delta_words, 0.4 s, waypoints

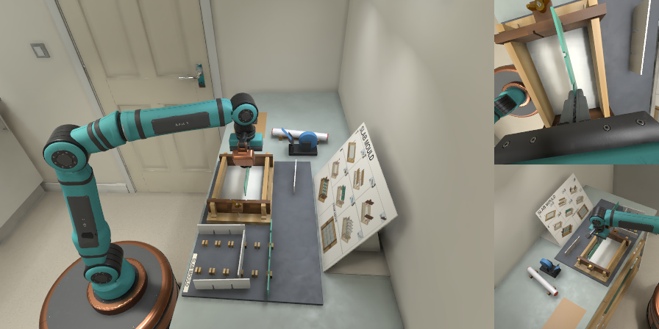R -46 703 864, 0 100 0, 99 0 -10, 2. Camera 845, -4 63 77, 100 7 0

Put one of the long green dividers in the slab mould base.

R down 5 away 1 tipaway 0 close 2
